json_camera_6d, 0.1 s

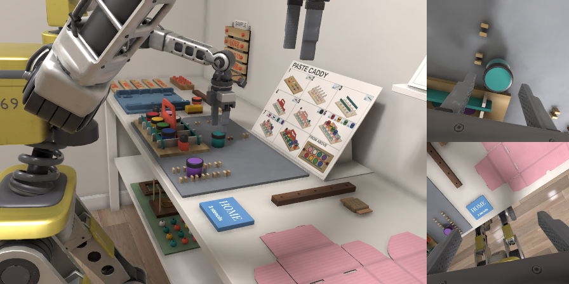R 141 -159 634, -6 93 37, 4 38 -93, 110. L 19 -54 1234, -5 93 37, 41 36 -84, 63. Base. Camera 487, 6 -93 -37
{"right": {"position": [0.141, -0.159, 0.634], "rotation": [0.998, 0.039, 0.056, 0.037, 0.375, -0.926], "gripper": 0.110}, "left": {"position": [0.019, -0.054, 1.234], "rotation": [0.909, -0.110, 0.403, 0.414, 0.362, -0.835], "gripper": 0.063}, "base": [0.000, 0.000, 0.000]}

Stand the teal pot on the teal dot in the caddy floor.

{"right": {"position": [0.141, -0.159, 0.634], "rotation": [0.998, 0.039, 0.056, 0.037, 0.375, -0.926], "gripper": 0.110}, "left": {"position": [0.019, -0.041, 1.239], "rotation": [0.909, -0.110, 0.402, 0.414, 0.361, -0.836], "gripper": 0.063}, "base": [0.000, 0.000, 0.000]}
